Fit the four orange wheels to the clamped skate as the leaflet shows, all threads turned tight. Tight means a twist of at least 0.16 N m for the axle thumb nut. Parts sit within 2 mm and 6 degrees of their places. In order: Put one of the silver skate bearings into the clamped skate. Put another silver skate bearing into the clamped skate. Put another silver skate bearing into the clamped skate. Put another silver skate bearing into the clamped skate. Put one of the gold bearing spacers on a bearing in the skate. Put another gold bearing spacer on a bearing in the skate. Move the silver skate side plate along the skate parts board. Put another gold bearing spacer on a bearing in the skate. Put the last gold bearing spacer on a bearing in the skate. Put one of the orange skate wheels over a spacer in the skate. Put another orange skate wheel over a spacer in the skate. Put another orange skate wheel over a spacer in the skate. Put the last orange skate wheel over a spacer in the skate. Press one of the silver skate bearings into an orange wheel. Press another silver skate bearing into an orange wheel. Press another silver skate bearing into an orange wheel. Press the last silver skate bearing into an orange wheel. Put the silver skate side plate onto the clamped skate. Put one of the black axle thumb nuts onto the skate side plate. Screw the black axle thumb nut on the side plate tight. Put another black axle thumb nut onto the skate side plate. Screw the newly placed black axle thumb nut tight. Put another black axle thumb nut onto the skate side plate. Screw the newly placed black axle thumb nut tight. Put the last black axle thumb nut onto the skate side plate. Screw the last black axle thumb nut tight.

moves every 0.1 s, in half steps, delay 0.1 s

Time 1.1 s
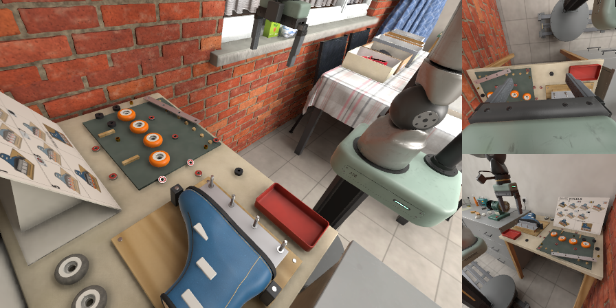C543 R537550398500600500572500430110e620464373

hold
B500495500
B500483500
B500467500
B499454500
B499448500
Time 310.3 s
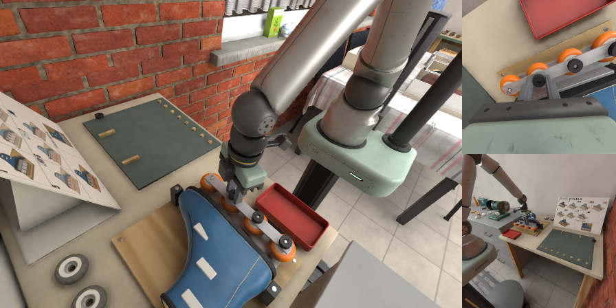C543 R519607325500600500535500406026e571480356

R500498500500602500500
R500498500500602500500e525504469
R500498500500602500500
R500498500501602501500
R500498500500602500500
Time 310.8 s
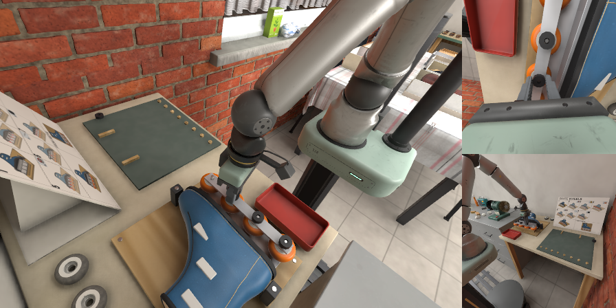C543 R519607325500600500442500419026e576482348

R500498500500604500500
R500498500500602500500
R500498500500602500500
R500498500500602500500
R500498500500602500500
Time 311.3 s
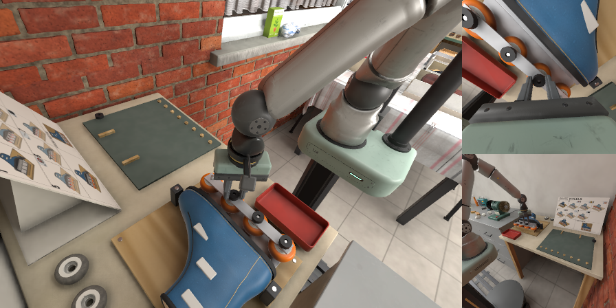C543 R519607325500600500400500503026e582484340

R500498500500602500500
R500498500500604500500
R500498500500600500500
R500498500500586500500
R501498499501564499510
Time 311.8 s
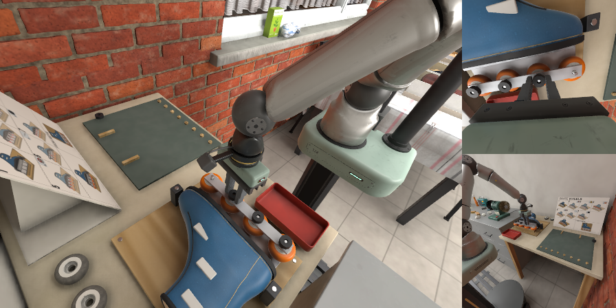C543 R519607325500600499444500583026e588489331

R501498499501512499509
R500500500500458500500
R499500501500422500500
R501500501500404500500
R500500500500398500500
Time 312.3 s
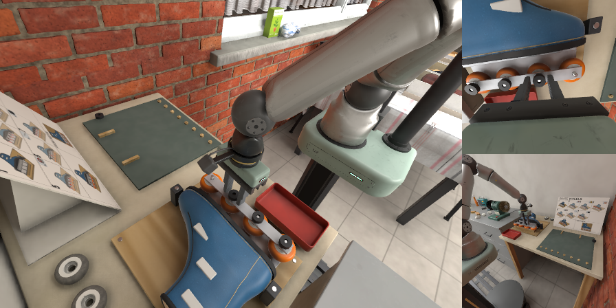C543 R519607325500600500427500568035e587489332

R499500501500398500500
R500500500500398500500
R500498500499398501500
R500500500500396500500
R500500500500396500500
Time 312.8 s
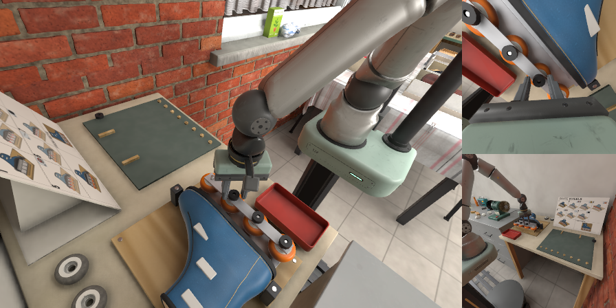C543 R519606325500600500402500478035e582484341

R500500500500398500500
R501500501500398500500
R500500500500398500500
R500500500500398500500
R500500500500398500500
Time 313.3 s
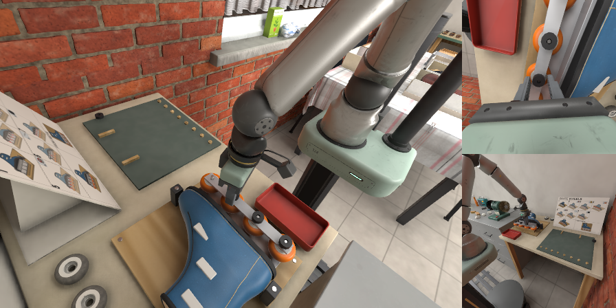C543 R519607325500600500464500407035e576481349

R500500500500398500500
R500498500500398500500
R500500500500398500500
R500500500500398500500
R500500500500398500500
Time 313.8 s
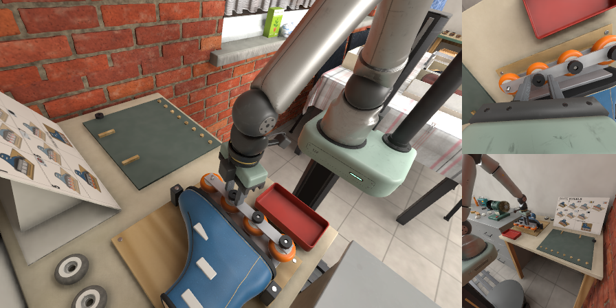C543 R519607325500600500557500418035e571480356

R500500500500398500500
R500500500500398500500
R500500500500396500500
R500500500501396501500
R500500500501398501500
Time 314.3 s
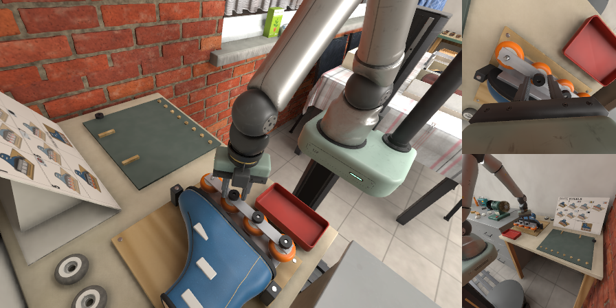C543 R519606325500600500600500502035e565480363

R501500501500398500500
R501502501500398500500
R500502500500398500500e484504518
R500500500500398500500
R500498500500398500500
